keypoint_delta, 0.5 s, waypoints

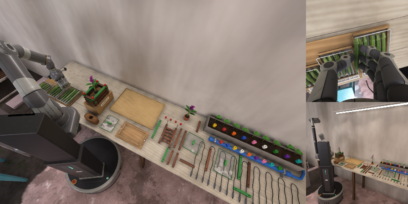R -799 1049 914, 12 99 -10, 75 -15 -64, 11, tips 0 -18 176, 30 15 178, 0 16 178, -30 17 178. Base. Camera 1139, 5 81 58, 100 -6 0

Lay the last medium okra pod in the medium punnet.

R450522461511499494501502515t500506498i500497499m500495498r500498499 B500500500
